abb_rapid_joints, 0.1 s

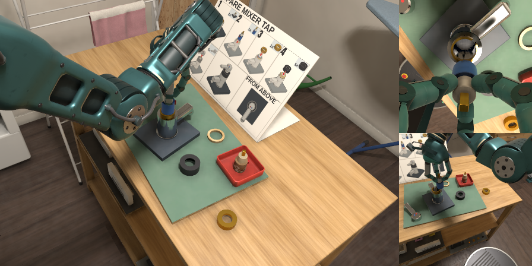R joints -5 32 77 42 -109 97, 532 106 193, 0 0 -100, 21 -98 0, 20, tips 0 -18 152, 14 8 152, -17 10 152. Torso joints 830. Base. Camera 24 -325 778, 57 36 -73, 62 -78 9
MoveAbsJ [-4.6,31.5,77.4,42.2,-109.0,96.9], vmax, fine, tool0;
g_MoveTo 19.7;
Set_thumb [0.0,-18.3,152.4];
Set_index [14.0,8.1,152.3];
Set_middle [-17.3,10.0,152.3];
Set_torso [830.2];
Set_base [0.0,0.0,0.0];

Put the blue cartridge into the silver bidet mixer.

MoveAbsJ [-6.1,36.1,67.9,41.3,-110.0,88.0], vmax, fine, tool0;
g_MoveTo 5.1;
Set_thumb [0.0,-10.4,149.0];
Set_index [4.0,2.2,147.2];
Set_middle [-8.5,4.9,147.8];
